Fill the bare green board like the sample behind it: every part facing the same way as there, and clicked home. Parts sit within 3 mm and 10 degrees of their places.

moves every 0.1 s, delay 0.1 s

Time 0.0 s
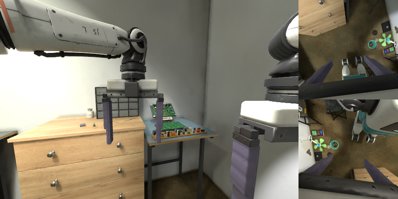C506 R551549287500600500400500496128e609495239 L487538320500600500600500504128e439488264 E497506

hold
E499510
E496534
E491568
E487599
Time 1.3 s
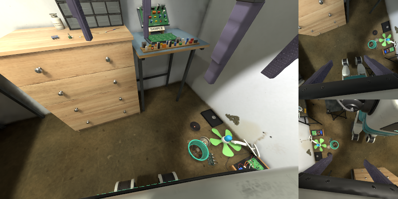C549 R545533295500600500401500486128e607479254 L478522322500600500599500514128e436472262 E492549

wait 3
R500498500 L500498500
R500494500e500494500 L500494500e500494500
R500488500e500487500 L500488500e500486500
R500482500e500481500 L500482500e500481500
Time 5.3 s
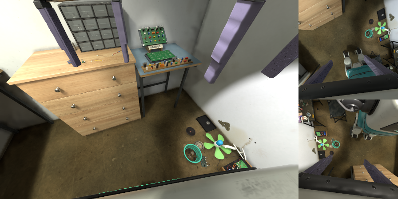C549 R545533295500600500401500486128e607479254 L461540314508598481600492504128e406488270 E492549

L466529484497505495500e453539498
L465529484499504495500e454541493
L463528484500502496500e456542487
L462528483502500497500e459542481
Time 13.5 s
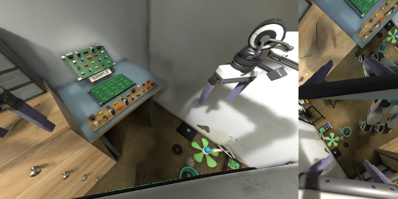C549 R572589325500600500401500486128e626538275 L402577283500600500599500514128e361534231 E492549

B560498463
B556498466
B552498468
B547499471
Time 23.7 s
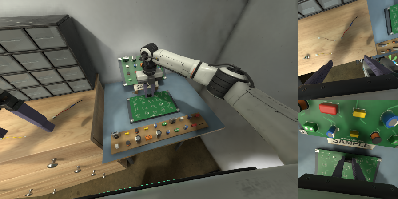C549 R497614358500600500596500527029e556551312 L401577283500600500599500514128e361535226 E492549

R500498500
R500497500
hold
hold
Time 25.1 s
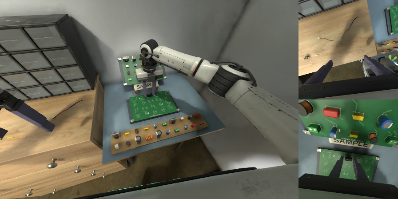C549 R498609356500600500596500527039e560548312 L402577283500600500599500514128e361534225 E492549

R525488465
R529492459
R530496457
R530499456
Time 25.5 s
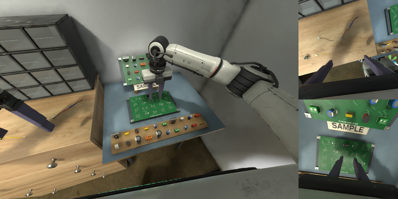C549 R509604340500600501596500527042e579550308 L401577283500600500599500514128e361534225 E492549

R530501456
R529502457
R527503461
R523504467
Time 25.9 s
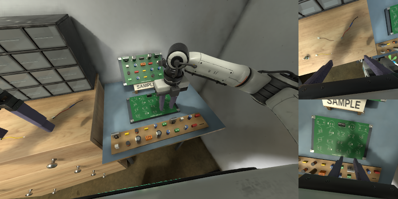C549 R521604322500600501596500527042e594552301 L401577283500600500599500514128e361535225 E492549

R516505476
R509504485
R504502493
hold
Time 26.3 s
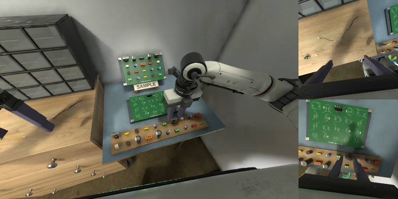C549 R527606313500600501596500527042e600553298 L401577283500600500599500514128e361534225 E492549

hold
R500501500
hold
hold
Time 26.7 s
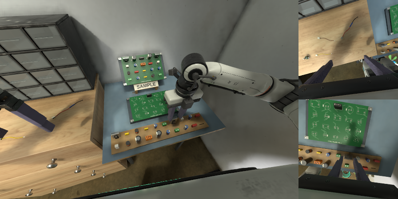C549 R528606313500600500596500527042e600553298 L401577283500600500599500514128e361534225 E492549

R500508500
R500517500
R500520500
R500517500500500500460
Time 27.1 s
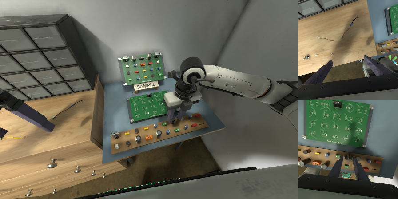C549 R528611313500600500596500527042e600555297 L401577283500600500599500514128e361534225 E492549

R500510500500500500460
R500504500500500500460
hold
hold
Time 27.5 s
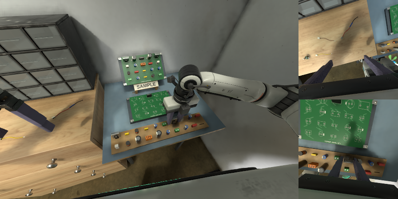C549 R528614313500600500596500527038e600557297 L401577283500600500599500514128e361534225 E492549

R500500500500500500490
R500500500500500500490
R500500500500500500490
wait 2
R500493500
R500486502
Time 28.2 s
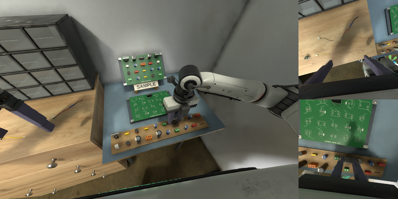C549 R528613313500600500596500527033e600556297 L401577283500600500599500514128e361534225 E492549

R498483514
R496485528
R494490540
R493494547
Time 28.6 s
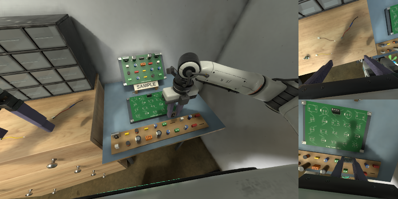C549 R526607324500600499596500527033e596553300 L401577283500600500599500514128e361534225 E492549

R493496550
R493498551
R492500552
R492501551
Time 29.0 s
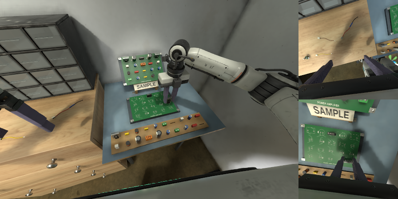C549 R523606346500600498596501527033e585551306 L401577283500600500599500514128e361534225 E492549

R494503545
R495506538
R497508526
R498508515
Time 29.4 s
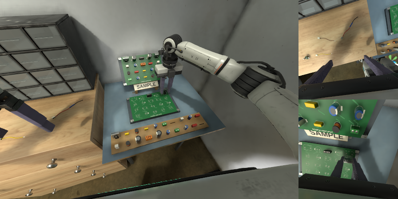C549 R521608362500600499596500527033e574549310 L401577283500600500599500514128e361534225 E492549

R499505506
R500502501
hold
hold
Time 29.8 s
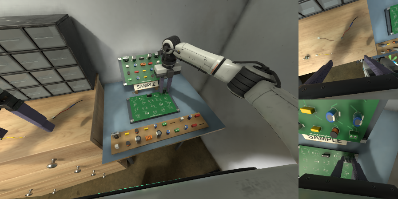C549 R520610363500600500596500527033e573549310 L401577283500600500599500514128e361534225 E492549

R499502500
R499503501
R500505501
R500505500
